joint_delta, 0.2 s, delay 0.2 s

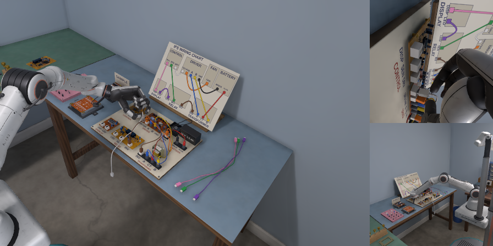R joints -29 61 66 -105 82 27, 796 108 881, 2 -90 -43, 100 1 3, 5, tips 23 48 155, 25 87 157, 9 61 102, -14 58 90, -32 57 79. Torso joints 502. Base. Camera 114 -591 1719, 62 42 -66, 63 -77 11

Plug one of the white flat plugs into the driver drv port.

R500500500501497498495t502504500i501495499m500501503r500499504l502499505 B500500500
